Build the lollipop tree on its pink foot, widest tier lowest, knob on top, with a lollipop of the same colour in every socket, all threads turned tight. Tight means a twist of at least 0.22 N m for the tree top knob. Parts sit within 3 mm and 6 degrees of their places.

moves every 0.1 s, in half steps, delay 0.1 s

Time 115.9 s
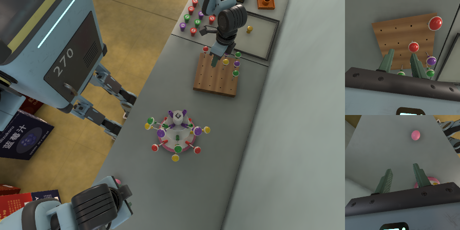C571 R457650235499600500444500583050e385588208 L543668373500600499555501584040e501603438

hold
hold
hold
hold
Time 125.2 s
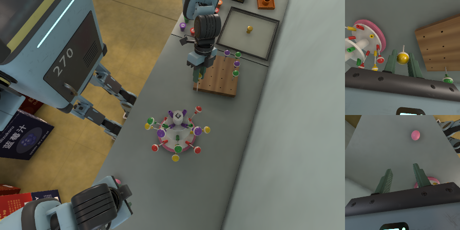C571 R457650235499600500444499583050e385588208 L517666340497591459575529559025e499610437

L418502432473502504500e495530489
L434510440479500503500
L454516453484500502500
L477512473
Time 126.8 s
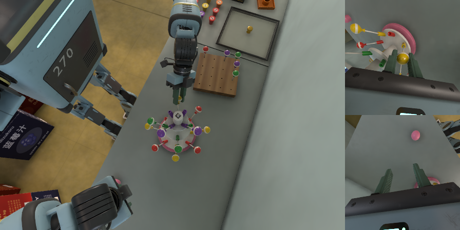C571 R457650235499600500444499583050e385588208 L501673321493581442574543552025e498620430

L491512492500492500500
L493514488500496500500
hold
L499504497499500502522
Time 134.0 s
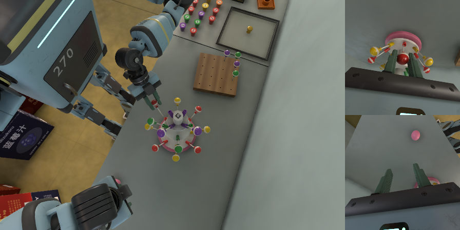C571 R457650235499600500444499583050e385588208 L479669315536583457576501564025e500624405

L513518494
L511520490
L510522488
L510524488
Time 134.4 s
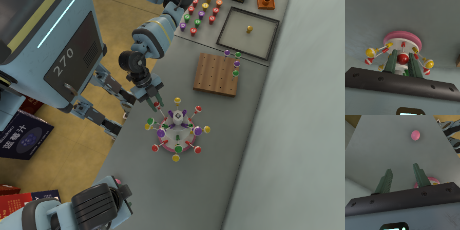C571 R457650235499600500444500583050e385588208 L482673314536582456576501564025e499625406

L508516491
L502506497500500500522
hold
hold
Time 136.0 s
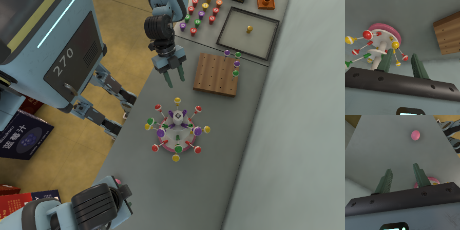C571 R457650235499600500444499583050e385588208 L505658338526586456586500551044e499605441

L601514535506516502500
L602520531506516502500
L602522531504516501497
L602522531504516501500
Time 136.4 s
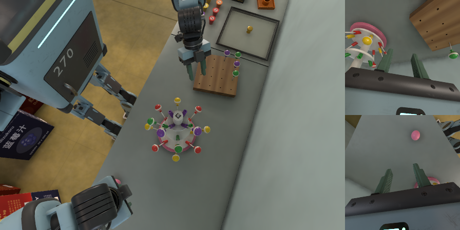C571 R457650235499600500444500583050e385588208 L526661346519588457591500541042e498602444

L602524531506516502500
L601524528506516502500
L601522528507516500500
L598522529507516500500e516506453
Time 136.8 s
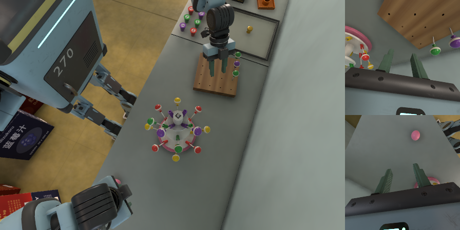C571 R457650235499600500444500583050e385588208 L550666353512590458596500528041e500604439

L588520527504514501497e516506451
L572516521503510499500
L542510513503506499500
hold
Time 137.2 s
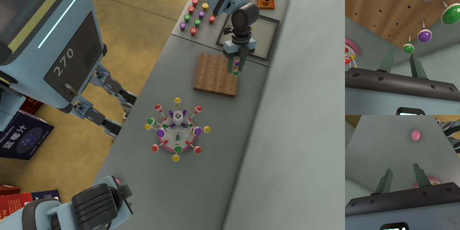C571 R458650235499600500444500583050e385588208 L565669357507591460598501520038e503606429

L502500501
hold
hold
hold
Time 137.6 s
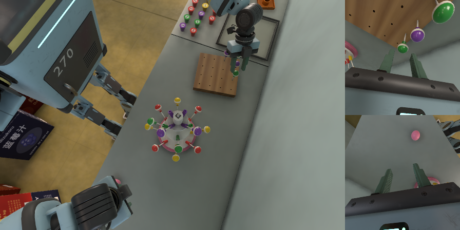C571 R457650235499600500444500583050e385588208 L565669358508591460598501520038e503606429

L499522497
L499540494501498498500
L501546491
L503536488
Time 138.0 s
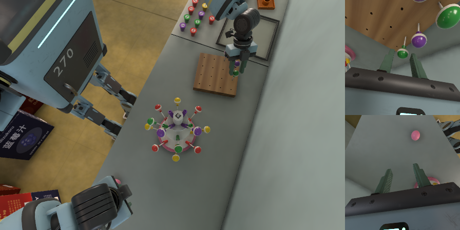C571 R457650235499600500444499583050e385588208 L565676357509592461598500521038e503609427

L501522491
L499506497
hold
L500500500500500500482
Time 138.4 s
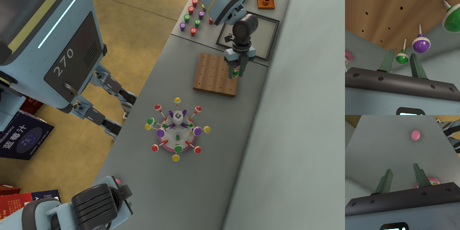C571 R457650235499600500444500583050e385588208 L565678355509591461598500521038e503610425

hold
hold
hold
L500494500
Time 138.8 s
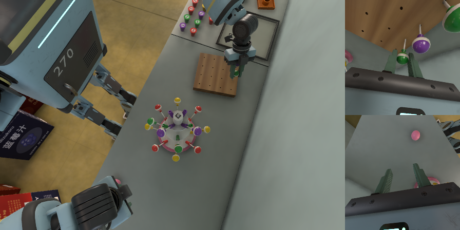C571 R457650235499600500444499583050e385588208 L565679355509591461598500521025e503611425

L497464501500500500495
L495432497
L483420475500496507500e507458500
L468430450502492516500e512460474
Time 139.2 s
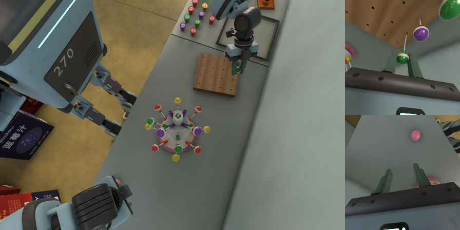C571 R457650235500600500444500583050e385588208 L563665352506592461597503523025e504605427

L456448425505490522500
L448466411506488528500
L444472403505486529500
L443470405503484528500
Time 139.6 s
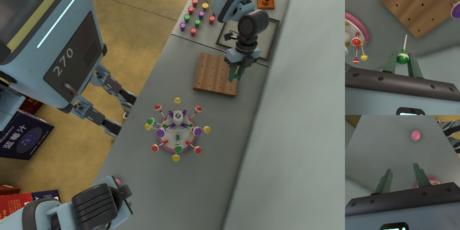C571 R457650235499600500444499583050e385588208 L552657333492593464592521532025e506601414

L444470406503484528500e502486420
L444472406503486528500e498486412
L445472404504486527500e491490408
L444470403506486528500e483492405
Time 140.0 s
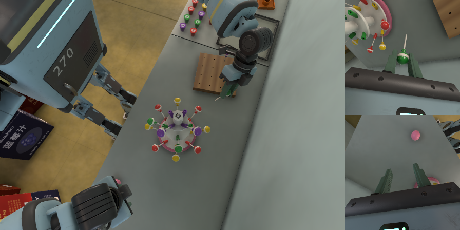C571 R457650235499600500444500583050e385588208 L541652315479591464583536542025e506598396

L443472405505486529500e478494402
L445474409504486527500e471494402
L451484425503488521500
L457498445502490516500
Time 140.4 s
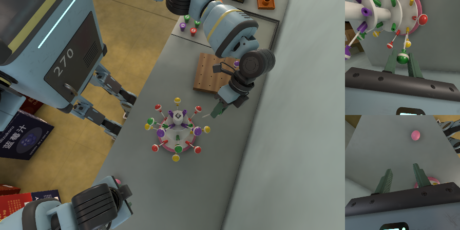C571 R457650235500600500444500583050e385588208 L530646296465587465571550551025e500597376

L474506471
hold
L500500500499500502500
hold
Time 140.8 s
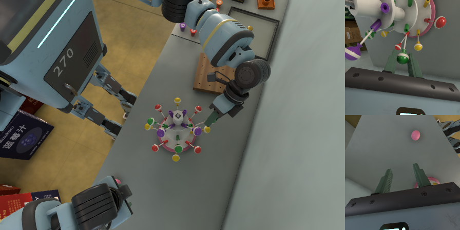C571 R457650235499600500444500583050e385588208 L526647293462585463567553553025e499598373

hold
L492504502
L483508503
L481514504
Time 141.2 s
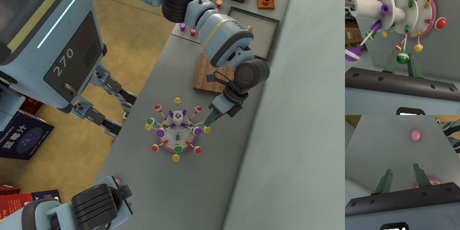C571 R457650235499600500444499583050e385588208 L525648293462585464567552552025e500599375

L482518505
L482524502
L481526500
L487518498
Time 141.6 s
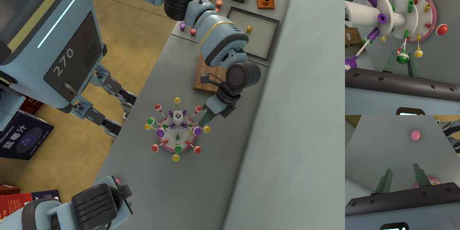C571 R457650235499600500444499583050e385588208 L521653293462585464567552552025e501602379

L494506501500500500522
L499502502
hold
hold
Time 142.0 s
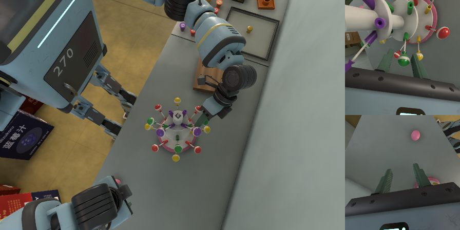C571 R457650235499600500444499583050e385588208 L520654293462585464567552553047e501603379

L503494502
L515474514
L529456533502500497500
L541466558506504494500e514468538
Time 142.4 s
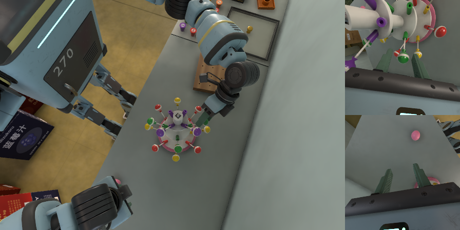C571 R457650235499600500444500583050e385588208 L524648298463586465568551553047e502600382

L547488581508506491500e518476550
L552502592510506488500e517484559
L553508594512506486500e514488559
L551514593512508486500e512492555
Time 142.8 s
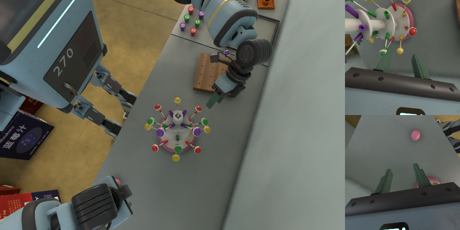C571 R457650235499600500444499583050e385588208 L535648318470591473575540553047e505596393

L551516593512508486497e508494553
L550518592512506486500e505494551
L552518592510506485500
L551522593512506486500
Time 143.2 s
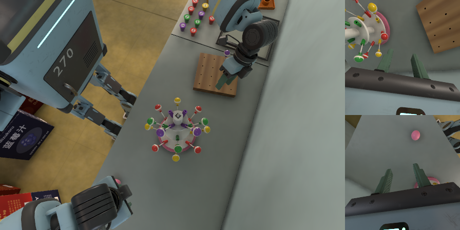C571 R457650235499600500444500583050e385588208 L546652337479596481581528552044e507595405

L550526592512506486500
L550528588512508486500
L550532588510508488497e499500535
L550534588510506488500
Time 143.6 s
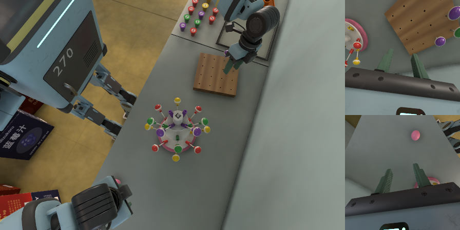C571 R457650235499600500444500583050e385588208 L555657354486598489585517549042e507596413

L551534591510506485500
L550536588510506485500
L547538586510506488500
L542534575509506489500
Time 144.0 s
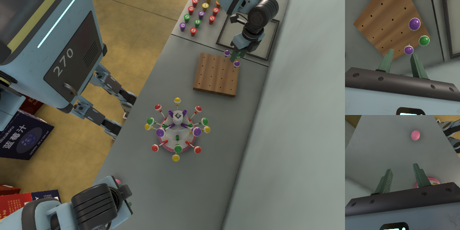C571 R457650235499600500444500583050e385588208 L566666375496600498589504546041e506598420

L534526558507504490500
L519514534504502493497
L507504512
hold
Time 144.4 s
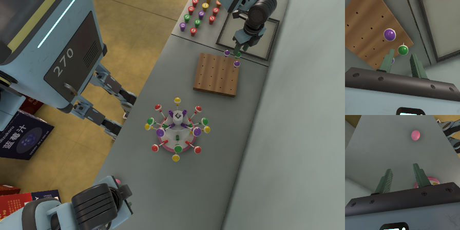C571 R457650235499600500444500583050e385588208 L570669382500600500589500545038e505600422

hold
hold
hold
L500522500e500504493
L500544500
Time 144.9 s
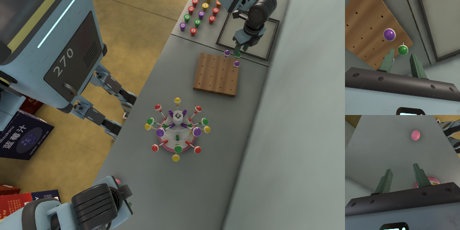C571 R457650235499600500444500583050e385588208 L570672382500600500589500545038e505600421

L500550500
L502542501
L501524498
hold
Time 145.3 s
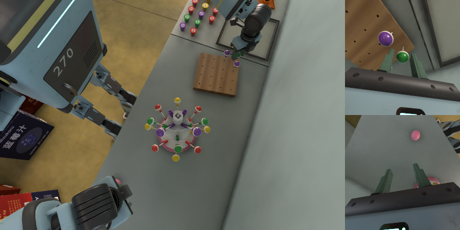C571 R457650235499600500444499583050e385588208 L570679381500600500589500545038e505605418

L500500500
L501500503500500500482
hold
L500500500
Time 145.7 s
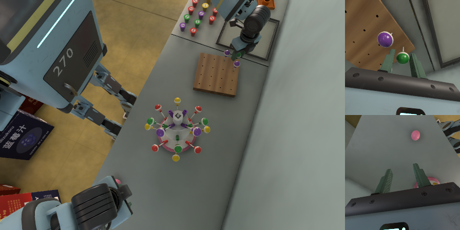C571 R457650235499600500444500583050e385588208 L570679382500600500589500545025e505605418

hold
L498494499
L498466499
L495434497
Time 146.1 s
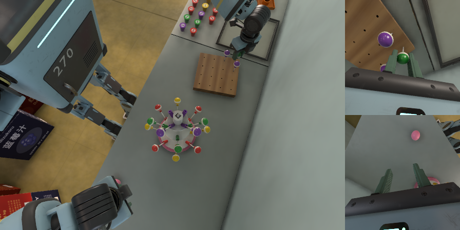C571 R458650235499600500444499583050e385588208 L570676381500600500589500545024e505603420

L475422486494500501500
L451430473489500502500e494460553
L430450457484500502500e490470558
L416468445482500502500e488484554
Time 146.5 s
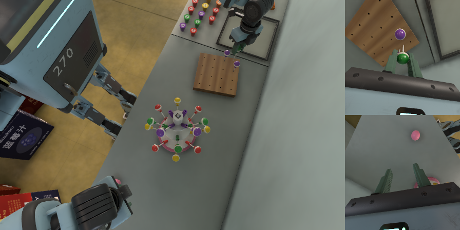C571 R457650235500600500444500583050e385588208 L561662376501600494589502545024e504595430

L410480441479500503500e488496547
L410474436479500503500
L411476435479502503500
L412480433478502505500
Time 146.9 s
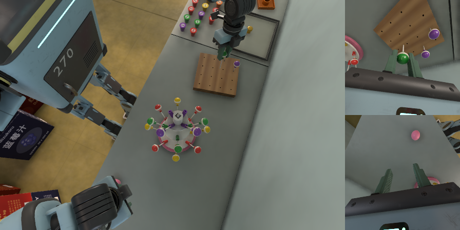C571 R457650235499600500444499583050e385588208 L540657361499597477590511543024e501595439

L416478431478500505500
L417476429479500503500e498498503
L420476429479502503500e501496498
L421476427479502503500
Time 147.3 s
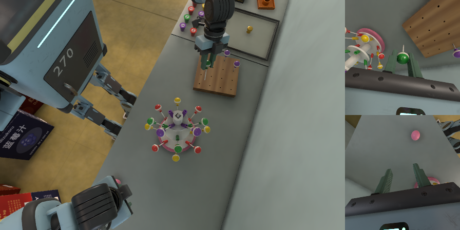C571 R457650235500600500444500583050e385588208 L525652348498593464590518540024e501595440

L422478425479502503500
L425474422478502500500
L427476421480500501500
L429476422480500501500e511504462
